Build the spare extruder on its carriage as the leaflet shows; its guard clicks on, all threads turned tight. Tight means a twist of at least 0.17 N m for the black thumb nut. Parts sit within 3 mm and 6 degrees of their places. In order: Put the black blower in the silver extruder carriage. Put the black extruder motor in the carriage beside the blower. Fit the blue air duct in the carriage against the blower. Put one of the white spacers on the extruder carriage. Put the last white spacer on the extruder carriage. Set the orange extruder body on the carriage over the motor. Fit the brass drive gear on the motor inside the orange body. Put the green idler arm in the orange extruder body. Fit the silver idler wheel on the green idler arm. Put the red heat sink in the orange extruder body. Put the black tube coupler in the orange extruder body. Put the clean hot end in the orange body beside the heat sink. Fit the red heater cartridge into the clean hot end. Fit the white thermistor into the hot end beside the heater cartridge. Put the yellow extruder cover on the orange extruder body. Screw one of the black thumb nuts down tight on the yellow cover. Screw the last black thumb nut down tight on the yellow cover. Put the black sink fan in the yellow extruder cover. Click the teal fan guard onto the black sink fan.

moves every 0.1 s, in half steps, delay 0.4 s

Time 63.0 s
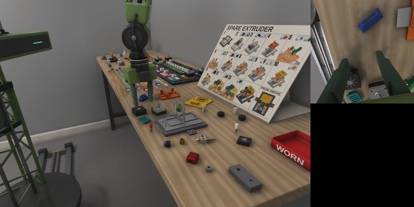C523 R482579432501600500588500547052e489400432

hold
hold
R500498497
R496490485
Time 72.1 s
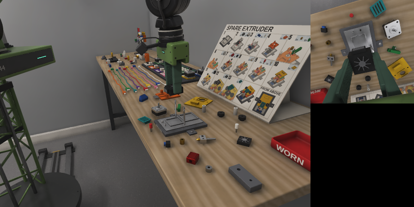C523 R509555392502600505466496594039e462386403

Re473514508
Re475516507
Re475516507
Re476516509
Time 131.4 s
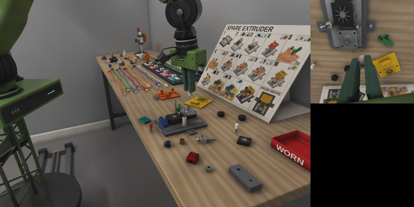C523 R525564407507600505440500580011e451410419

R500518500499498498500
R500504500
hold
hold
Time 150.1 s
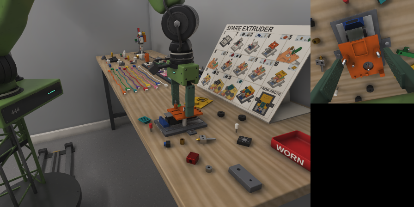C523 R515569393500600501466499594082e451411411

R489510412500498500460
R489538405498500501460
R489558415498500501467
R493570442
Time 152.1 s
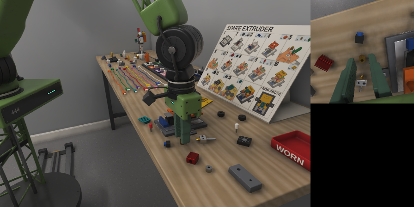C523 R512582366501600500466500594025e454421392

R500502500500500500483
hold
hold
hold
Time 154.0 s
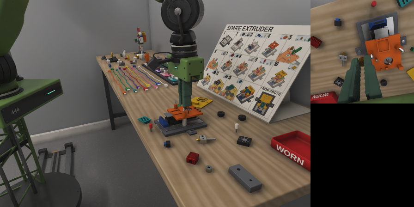C523 R517563384500600500466500594010e448410407

R502506503
hold
hold
hold
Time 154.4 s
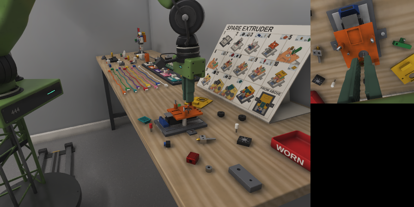C523 R520568397500600500466500594010e453412414

R499502498
hold
R502506499
R500510500
R500512500
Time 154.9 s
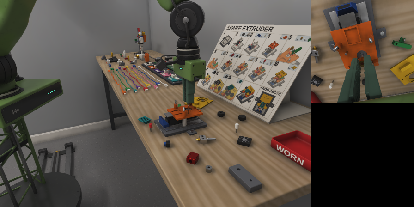C523 R520569397500600500466500594010e453413414

R500512500
R500512500
R500512500
R500510500
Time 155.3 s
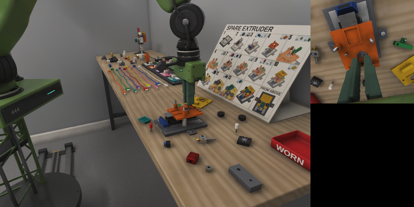C523 R520570397500600500466500594010e454413414

hold
hold
R500502500500500500507
hold
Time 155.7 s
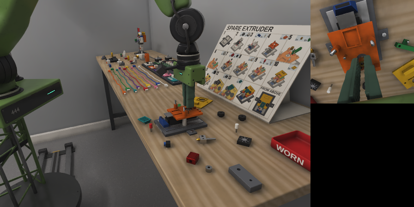C523 R520573397500600500466500594010e456415413

hold
hold
R500494500
R500478500
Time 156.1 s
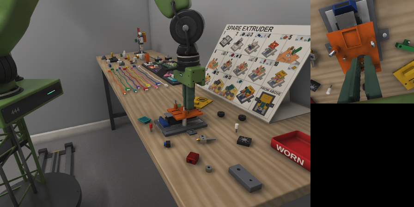C523 R520573397500600500466500594011e456415413

R501464502500498500500
R499464508500492500500
R496472518500480500507
R493482536500458500500
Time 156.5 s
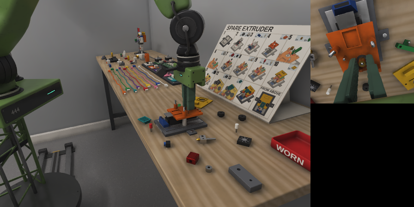C523 R520573397500600500466500594017e456415413

R492494555500440500500
R492508565500432500500
R489516567500430500500
R489524567500428500500
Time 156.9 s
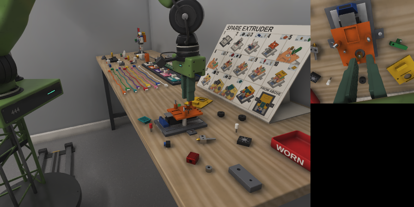C523 R520566399500600500458500591021e452411416

R489534564500432500500
R491544553501442502500
R494548538501456502500
R497542522500474500500
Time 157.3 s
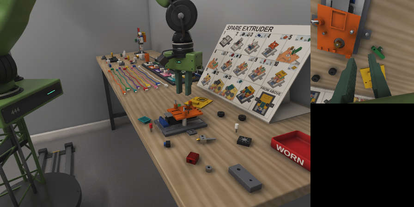C523 R518567412501600500420500560024e452409424

R497530510500488500500
R500516503
hold
hold
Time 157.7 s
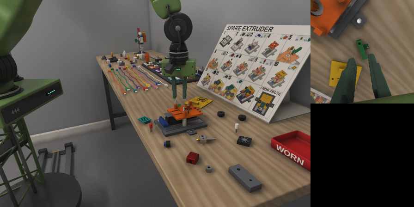C523 R516576424500600500402500519024e457413430

hold
R500502500
R500508500499502498500
R499516498
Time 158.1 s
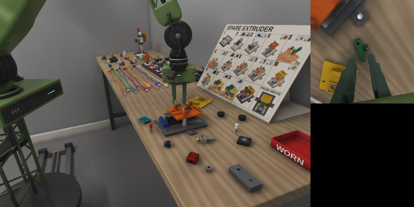C523 R516580425500600500401500514024e460416431

R499518498
R500516500
R500510500
R500504500
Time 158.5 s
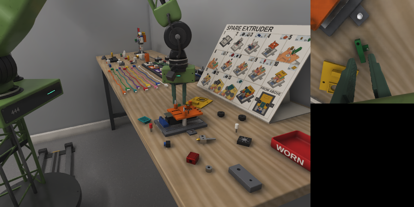C523 R516581425500600500401500515024e460416431

hold
R500500500500500500484
hold
hold
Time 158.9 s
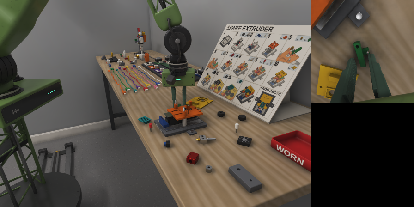C523 R516584425500600500401500515024e462418431

hold
hold
hold
hold
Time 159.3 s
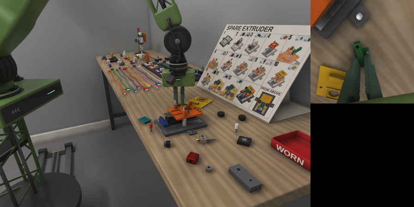C523 R516584425500600500401500515010e462418431

hold
R500478497500504500500
R503452490500510500500
R508432471500528500500
R518428448500548500500
R523438432500562500500
R524454423500570500500
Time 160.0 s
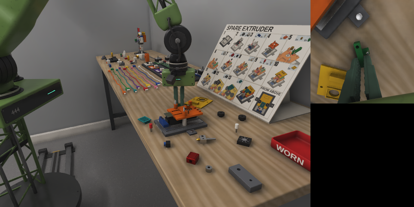C523 R516582425500600500401500516009e461417431

R526476419500574500500
R526488419500572500500
R524502427500566500500
R520514438500556500500
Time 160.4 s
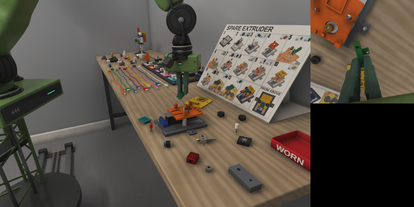C523 R519567414500600500412501548009e453410425

R512524463500536500500
R506528482500518500500
R502518496
hold
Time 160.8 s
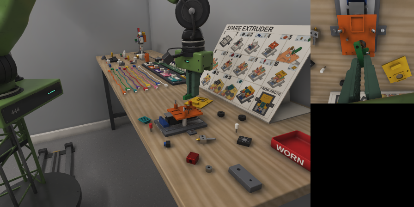C523 R525564397500600500450500586009e453412415

R500498500499500498500
hold
R500500500
hold
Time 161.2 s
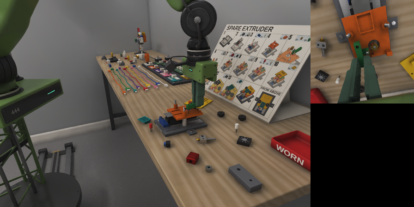C523 R527569392500600500466500594009e456416411

R500502500
R500504500501500502500
R500506500
R500510500
R498512501
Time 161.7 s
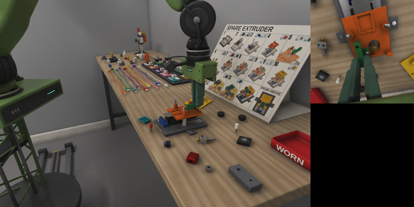C523 R526569392500600500466500594009e456416411

R500512500
R500512500
R500512500
hold
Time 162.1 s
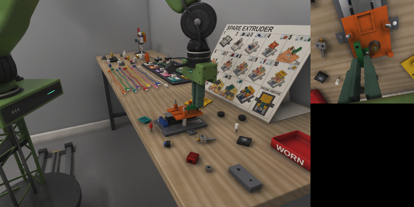C523 R526570392500600500466500594009e457417411

hold
hold
hold
R500502500500500500505
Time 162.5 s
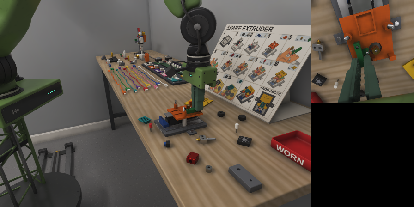C523 R526573392500600500466500594009e458418410

hold
hold
hold
R500494500
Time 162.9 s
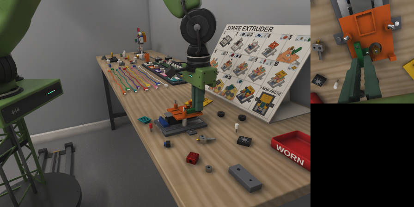C523 R526573392500600500466500594009e458418410

R500476500
R499462493
R498464481500498500500
R499478460500494500510
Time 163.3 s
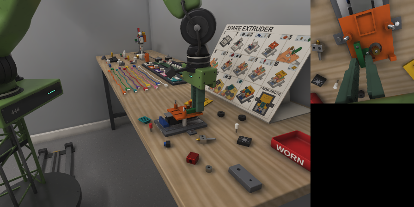C523 R526573392500600500466500594014e458418410

R496494427500488500500
R495508400500484500500
R496518384500484500500
R494526382500484500500
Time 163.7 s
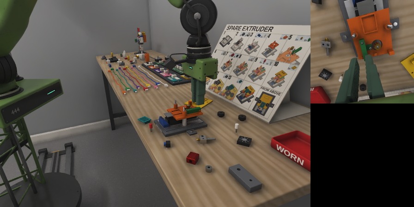C523 R526566389500600500465500594014e455415410

R494534382499484498500
R495536390499486498500
R494538408500488500500
R497536431497490500500
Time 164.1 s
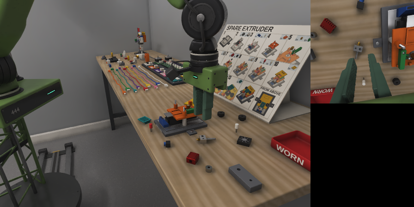C523 R525568366500600501454499589024e454418398

R498530458497492500500
R500522477
hold
R499504498500500500500
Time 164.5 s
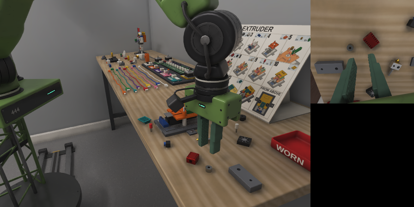C523 R524577344500600501445499584024e455427382

hold
R500500500
R501502502
R500510500
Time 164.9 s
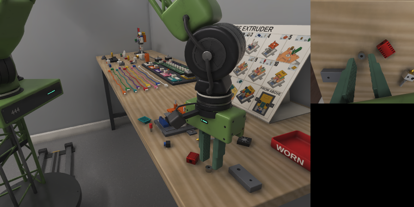C523 R524581340500600500443500582024e456431377

R502518499
R502518499
R500514500
hold
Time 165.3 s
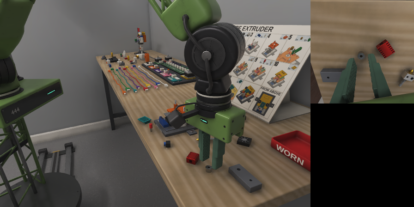C523 R524581340500600500443500582024e457431377

hold
R500500500500500500486
hold
hold
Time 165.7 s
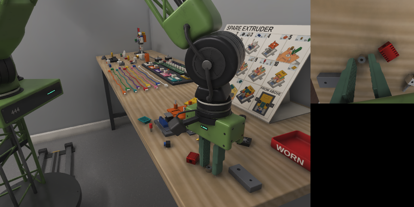C523 R524584339500600500443500582024e458433376

hold
hold
R500500500500500500497
R500500500500500500497
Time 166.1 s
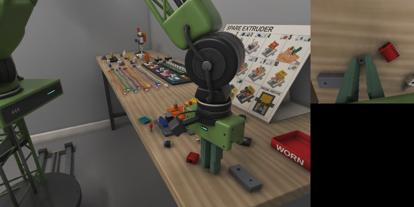C523 R524584339500600500443500582013e458434376

R500500500500500500497
R500500500500500500497
R500500500500498500497
R499486508500494500497
R499468518500488500497
R498454542500470500497
R497448571500450500497
R496446595500438500497
R494448606500432500497
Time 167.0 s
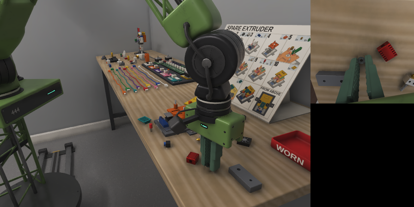C523 R524582341500600500440500580013e458433377

R494456609500428500497
R494462609500428500497
R495472608501430502497
R495484603501432502497
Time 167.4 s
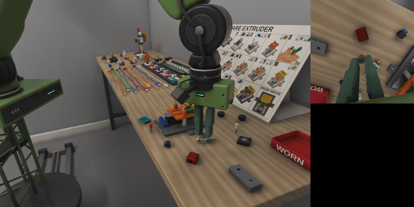C523 R523571358500600500414500551013e454423388

R495504588500440500497
R497518568500452500506
R499526541501470502500
R499528518501486502500
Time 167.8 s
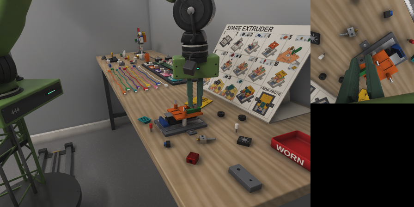C523 R522564382500600500400500498013e451413404

R499518506
R500508503
hold
hold
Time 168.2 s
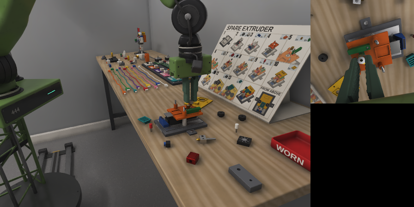C523 R521568394500600499405500468013e453412413

hold
R500502497
R500504497500500497500
R500506500
R500508500
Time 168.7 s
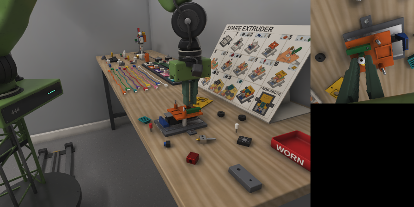C523 R521569395500600500406500467013e454414413

R500512500
R500512500
R500510500
hold
